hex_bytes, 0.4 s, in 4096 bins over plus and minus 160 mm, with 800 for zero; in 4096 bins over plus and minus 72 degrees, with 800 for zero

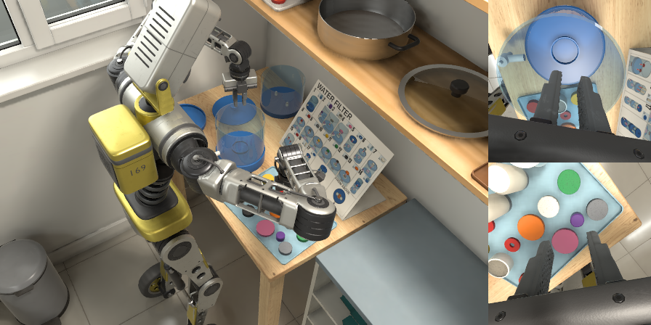R 139 1190 877, 7 100 0, 6 -1 -100, 38. L -17 1134 1269, 0 100 -1, 98 0 21, 19. Base. Camera 2134, 0 75 66, 100 0 0

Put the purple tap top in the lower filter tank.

75583DAFC796877B7FA7EA618CA8C98058028F1FFB800800800
